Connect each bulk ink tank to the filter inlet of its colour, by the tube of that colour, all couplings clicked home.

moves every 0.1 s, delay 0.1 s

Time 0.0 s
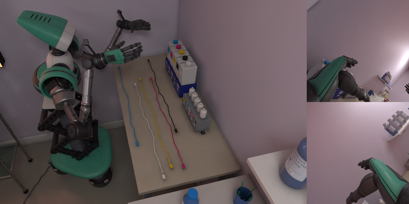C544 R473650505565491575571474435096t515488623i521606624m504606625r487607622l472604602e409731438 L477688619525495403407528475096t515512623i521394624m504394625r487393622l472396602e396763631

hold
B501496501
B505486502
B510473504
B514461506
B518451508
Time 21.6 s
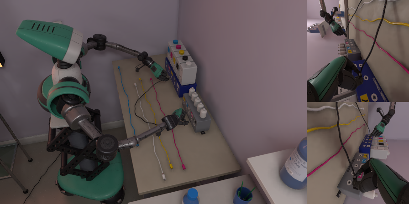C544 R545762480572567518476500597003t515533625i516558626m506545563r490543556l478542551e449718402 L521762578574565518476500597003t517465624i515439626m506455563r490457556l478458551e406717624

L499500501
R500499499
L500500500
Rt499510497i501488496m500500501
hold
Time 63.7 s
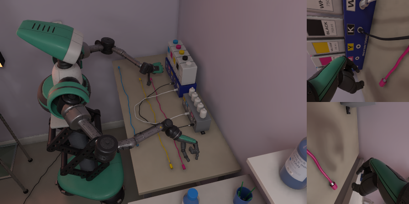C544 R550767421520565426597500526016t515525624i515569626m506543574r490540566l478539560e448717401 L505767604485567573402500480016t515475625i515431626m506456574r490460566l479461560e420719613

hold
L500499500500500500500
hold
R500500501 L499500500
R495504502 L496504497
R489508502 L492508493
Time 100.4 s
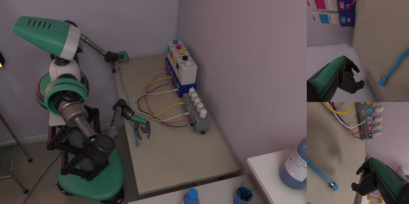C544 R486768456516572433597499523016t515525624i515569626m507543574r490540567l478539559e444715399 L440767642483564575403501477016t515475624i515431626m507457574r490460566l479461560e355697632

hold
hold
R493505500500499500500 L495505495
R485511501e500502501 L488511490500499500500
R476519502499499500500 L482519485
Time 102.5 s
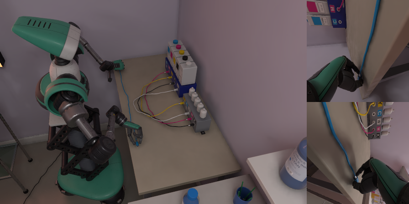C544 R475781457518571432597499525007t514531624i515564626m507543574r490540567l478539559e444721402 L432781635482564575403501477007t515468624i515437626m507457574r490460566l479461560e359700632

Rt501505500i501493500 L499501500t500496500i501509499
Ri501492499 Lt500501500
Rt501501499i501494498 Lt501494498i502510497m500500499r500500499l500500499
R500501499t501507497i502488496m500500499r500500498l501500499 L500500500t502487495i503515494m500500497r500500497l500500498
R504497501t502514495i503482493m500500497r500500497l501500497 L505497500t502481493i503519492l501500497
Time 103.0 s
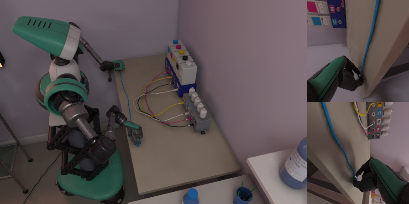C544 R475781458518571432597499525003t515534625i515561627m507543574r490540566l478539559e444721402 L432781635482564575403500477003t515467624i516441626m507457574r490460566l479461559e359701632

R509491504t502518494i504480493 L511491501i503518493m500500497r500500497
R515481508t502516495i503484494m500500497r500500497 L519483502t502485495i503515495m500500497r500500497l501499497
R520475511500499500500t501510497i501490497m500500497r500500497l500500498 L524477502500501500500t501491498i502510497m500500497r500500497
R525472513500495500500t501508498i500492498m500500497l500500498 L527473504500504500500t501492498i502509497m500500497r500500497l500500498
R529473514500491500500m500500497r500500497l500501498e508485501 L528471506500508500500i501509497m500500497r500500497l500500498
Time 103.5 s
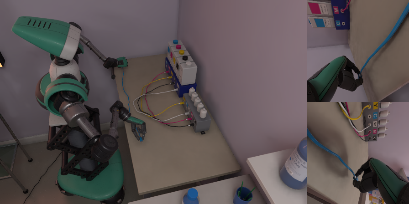C544 R482774461518571432597500526002t515534624i516559626m507543569r491540562l479540556e446719403 L440774636483564575403500478002t515466624i516442626m507457569r490460561l479460555e361701632

R529477514501486500500t501509498i501490497m500500497r500500497l501501498 L526475508500513500500t501490497m500500497l500500498
R528481513501482500500t501511497i501488496m500500497l500501498 L522480509500518500500t501488496i501511496m500500497r500499498l500499498
R526483512500480500500t502513496i502487495m500500497r500501498l500501498 L520484509500520500500t502487496i502513496m500500497
R525484513500479500500t502515495i503485495m500500497r499501498l500500498 L519484509500521499500t502485496i502515495m500499498r499499498l500499499
R523486514500479500500t502517494i503484494m500501498l500501498 L517486507499521499500t502484495i503517494m500499498r499499499l500499499e481494496
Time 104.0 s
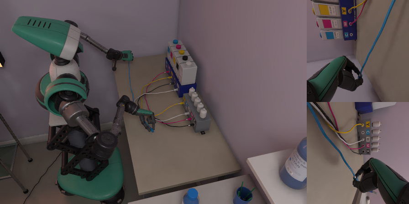C544 R497763469536571440585500552002t515534625i516558626m507544565r491540558l479541553e447712401 L454763640503564577400499505002t515466624i516441626m507456564r491459558l479460552e356697632

R520488515501479500500t502518493i503482493r499501499 L515487505499521500500t502482494i503518493r499499499e482496496
R517491517501479500500m500501499r500501499 L513490501500520500500m500499499r500499499l500499499
R515492518501479500500t502517494r500502499 L511492497500520499500t502483494r500499499
R510496519500479500500 L511497492499521500500r500499499
R507497521500480500500 L513497490499521500500
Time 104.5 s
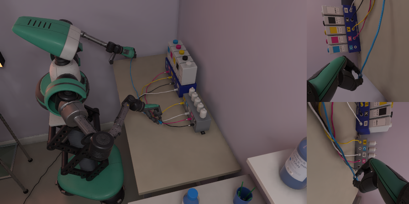C544 R507757478555572457560501580002t515535624i516559626m507545563r490542556l478542551e445708398 L462757640531564570409500540003t515466624i517442626m507455563r490458556l478458551e349694630

R505499522501480500500 L516499489500520500500
R504501522501480500500e500495499 L518501488500520500500
R503502519501482500500 L518502489499518500500
R503501517501484500500 L518501491499515500500
R504502515500486500500 L517502492500514500500
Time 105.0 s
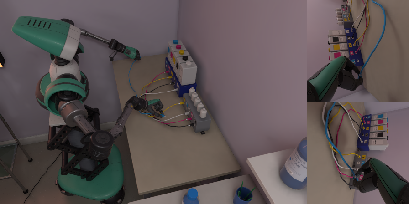C544 R510757490567571478531500595002t515535624i516559626m507545563r490542556l478542551e445706398 L472757634553564556428500569003t515466624i517442626m507455563r490458556l478458551e352693631

R506502515500487500500 L518502491500513500500t502488496i501513495r500499500
R508502516500487501500t502515495i502485494r500501499 L519502492500513500500t502490497i500511496
R510502517500487501500t502514496i502485495 L520502491499513500500t502492497i500509497
R514503519500485501500t502516495i503484494 L524503490499516500500i501508498
R518504522500482500500t502518494i503482493 L529503489500519500500
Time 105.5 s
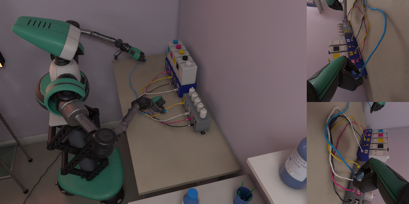C544 R514758499569572494507501600002t515534624i516559626m507545563r490543556l478542551e448705400 L482758630564565542445500584003t516466624i516441626m507455563r490457556l478458551e360697633

R522504522501481500500 L531503490500520500500t501490497i502510497
R524503520501482500500 L530503493500519500500t501489497i502513496
R529502518500486500500t502517494 L532505496500515499500t501487496i503515495
R534502518500491500500e520500528 L537506498500509499500t501485495i503516494
R534502516e516508526 L537507500500504500500t500490497i501511496
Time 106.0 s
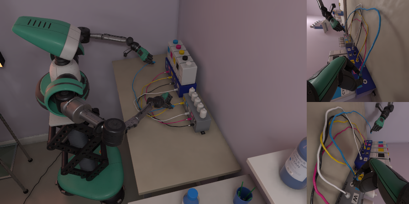C544 R527760511568572515478501598002t515535624i516559626m507545563r490543556l478542551e457701410 L499760626574564520473500596003t517466624i516441626m507455563r490457556l478458551e377708632

R527502510501498500500e511510520 L529505502500502500500t500491498i500510497
R517501505e505506511 L518502503t500489497i501511496
R506500501500499500500t502515495i503485495 Lt500491498i501510497
Rt501510497i502490497 Lt500492498i501509497
Rt500508497i501492497
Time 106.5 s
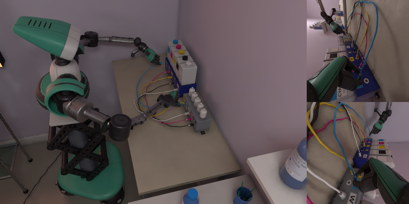C544 R537761515567572517475500597002t516535624i516559626m507545563r490543556l478542551e463704419 L510762626574564518476500597003t516466624i516441626m507455563r490457556l478458551e391714628

Ri501491497 Lm500500501
Rr500500501
R501503500t501512496i502488496 L501504500500501501500t501488496i502512496
R501509500500499501500 L503509501500502502500
R502517500500498502500i502487496 L505515502500502504500i502513496m500500499
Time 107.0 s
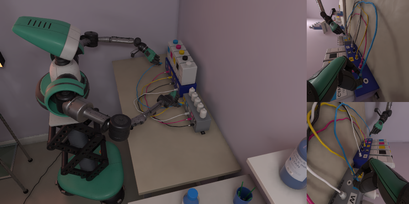C544 R537762515567572517475500597003t515534624i516559626m507545563r490543556l478542551e463704419 L510763626574565518477500597003t516466624i516441626m507455563r490457556l478458551e391714628

R504524500499498503500r500500499 L508519503499503505500t500488496
R507523501 L510518503499503505500
R509515502500499501500 L511511502
R509506502 L509504502
R507502501 L507500502
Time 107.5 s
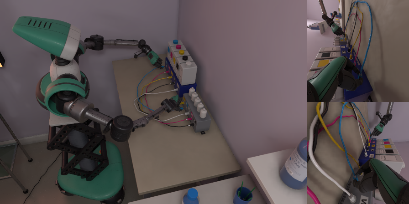C544 R541771516564575519472500596002t515534624i516559626m507545563r490543556l478542551e463711424 L514771628570570514481500598003t516466624i516441626m507455563r490457556l478458551e400718624

R506499501 L505499501
R505500501 L504499500
R505500501 L504500501
R505500501 L505500501
R505499501 L505499501
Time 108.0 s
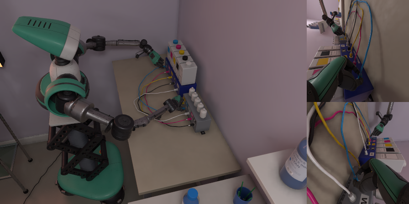C544 R544772516564574519472500596002t515534624i516559626m507545563r490543556l478542551e464713427 L517771628570570514481500598003t516466624i516441626m507455563r490457556l478458551e404719622

R504499501 L505499502t500487496i503515495
R505499500t501514496i502486495 L505499502t500485495i503517494
R507501500t501516495i502484494 L506500502t500482493i503520492
Rt501519494i503481493 L506501502t500480493i503522491
Rt501521492i504479491 Lt501478491i505524489
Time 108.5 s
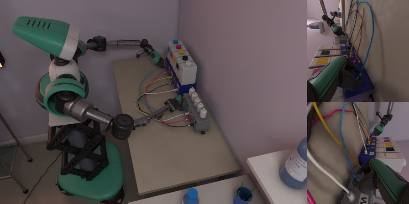C544 R545771517564575519472500596002t516535624i516559626m507545563r490543556l478542551e465714429 L518771629570570514481500598002t517465624i516441626m507455563r490457556l478458551e407719620

Rt501523491i504476490 Lt501476490i505526488
R505500500t501525490i504474488 L504500502
hold
Rt502525490
hold
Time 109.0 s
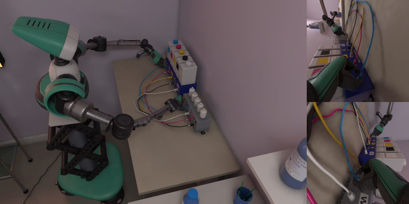C544 R545771517564575519472500596001t516535624i516559626m507545563r490543556l478542551e465714429 L518771629570570514481500598002t517465624i516442626m507455563r490457556l478458551e407719620

hold
L505501502
R506500500500501499500t502528488i506472487 L506501503t501473488i505529486
R507501500t502528487i506471486 L508500503
R508501499500501499500 L508500503500499500500t500472487i505530485
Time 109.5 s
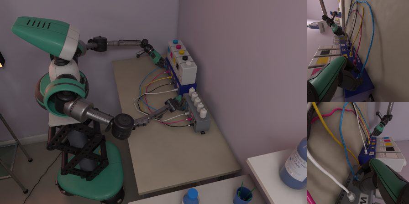C544 R545771517564574519472500596001t516535624i516559626m507545563r490543556l478542551e465714429 L519771629570570514481500598002t517465624i516442626m507455563r490457556l478458551e408719619

R509501499t502528487 L509500504t500473488
R510501499 L510501504
R511501499 L511501504
R512501499 L511501505t501473488i505531485
R513501499
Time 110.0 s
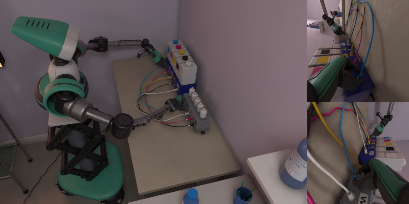C544 R546771517564574519472500596001t517536624i516559626m507545563r490543556l478542551e465714430 L520771629570570514481500598001t517464624i517441626m507455563r490457556l478458551e410719618

R514501498t500527488i506469485
R515501498
R515502498
R512503498t501526488
hold
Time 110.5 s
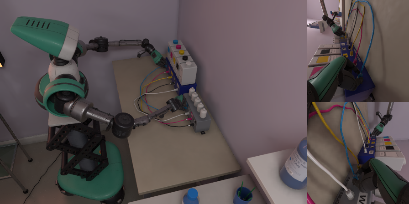C544 R547771517564574519472500596000t518537624i516559626m507545563r490543556l478542551e465715431 L520771629570570514481500598001t517464624i516441626m507455563r490457556l478458551e411719617

hold
R507502499 L504501502
R502501499e500493495 L501501500
R498500500 L499501499
R496500500 L497500499
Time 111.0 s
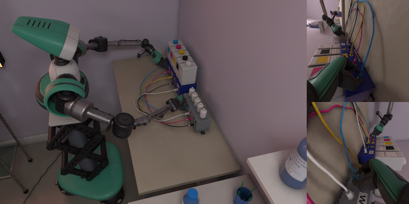C544 R547771517565574519472500596001t518536624i516559626m507545563r490543556l478542551e465714430 L520771629570570514480500598001t517464624i516441626m507455563r490457556l478458551e409719619

R496500500 L497500499
Rt500520492i504476490 Lt502476490i505528487
Rt501522491i504475489 Lt502484494i504520492r500500499
Rt502525489i505472487 Lt502482493i504521491
Rt503528488i505469485 Lt502479492i503524490
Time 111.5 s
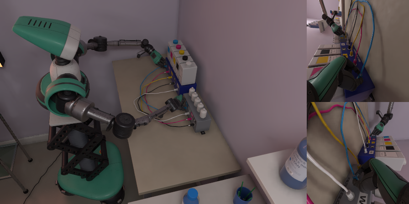C544 R546771517565574518473500596001t517536624i518559626m507545563r490543556l478542551e465713429 L519771629570570514480500598002t516465624i518441626m507455562r490457556l478458551e407719620

Lt503475490i502526488
Lt504473488i501528486
R498499500t502517494i504481493 L499499499t503483494i502518493
Rt500503499i500497499 Lt502497499i504504499
R499498500t500499500i500501500 L500498500t501501500i503499500
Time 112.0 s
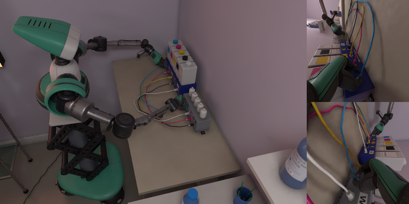C544 R546771517565574518473500596001t517536624i517559626m507545563r490543556l478542551e465713429 L519771629570570514480500598002t515466624i516442626m507455562r490457555l478458551e407719620

Rt500499500i499501500 Lt500501500i502498500
R498495500t500498500i499501500 L498495500t500502500i501498500
R494488499t500498499i499502499 L494489499t500502500i501498500
R489480498t499493499i499507499m500499503r500498502l500499502 L490480498t500507500i500493500m500501503r500502502l500501502
R484471495t499489500i500511499m500500504r500499504l500499503 L484471497t500510500i498489499m500502507r500501503l500501503
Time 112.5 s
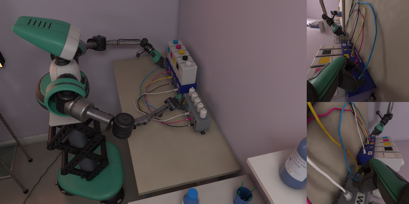C544 R545768517565574518473500596006t517533624i515562626m507545563r490543556l478542551e465711428 L518768629570570515480500598007t516469624i520438626m507455563r490457555l478458551e405718621

R479466492i500509500m500497506r500497505l501497504 L477465498t500508500i497491499m500502508r500502507l501502506
R474463487m499499506r500499506l501498505e489475471 L469464500i497495499m499501507l500501504
R468465481i500501500m499500506l500500503e483475465 L463465503500500500500i498499500m499500505r500501503
R464466476m499501505r500500504l500500503e478479463 L458467505i498500500r500500502l500500502
R462469474m500500502l500500503e473485462 L455469506r500500502
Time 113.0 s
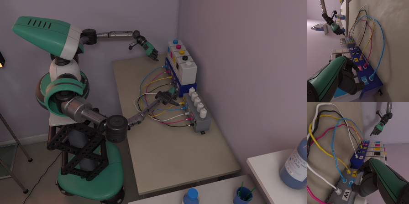C544 R532751510565574518473500596020t516522624i515572625m506543571r490540563l478539557e460700414 L503751629570570515479499598020t515478624i516428625m506457573r490460562l478460556e389710630

R464470475m500500502r500500502l500500502e472488466 L457470507m500499501
R469476478l500500502e474492472 L462475506r500500502l501500501
R477481483 L471481505r500500502
R485488489 L481488504l500500501
R493494495 L492494502l500501501
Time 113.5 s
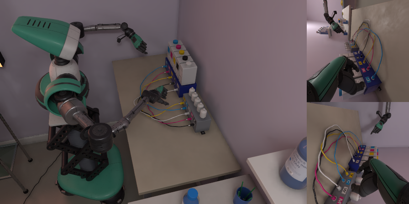C544 R516738499565574518473500596021t516522624i515572625m506543574r490540566l478539560e447694398 L484738631570570515480499598021t515478624i515428625m506456574r490460565l479460558e368700633

R499498499500500500500
hold
hold
hold
hold
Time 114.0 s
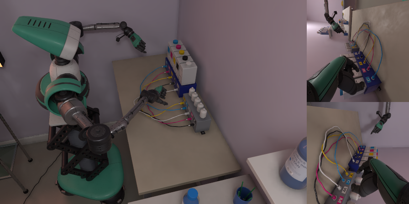C544 R515737498565574518473500596021t516522624i515572625m506543574r490540566l478539560e445694397 L483737631570570515480499598021t515478624i515428625m506456574r490460566l479461559e366698633

hold
hold
hold
hold
hold
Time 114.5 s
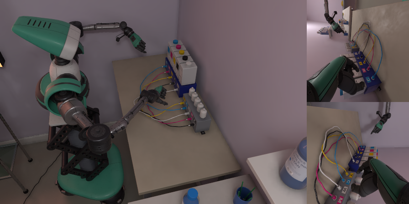C544 R515737498565574518473500596021t516522624i515572625m506543574r490540566l478539560e445694397 L483737631570570515480499598021t515478624i515428625m506456574r490460566l479461559e366698633

hold
hold
hold
hold
hold
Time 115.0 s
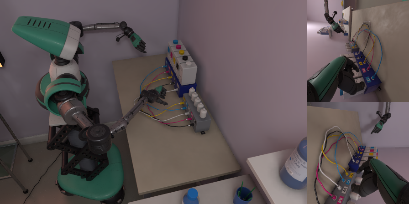C544 R515737498565574518473500596021t516522624i515572625m506543574r490540566l478539560e445694397 L483737631570570515480499598021t515478624i515428625m506456574r490460566l479461559e366698633

done
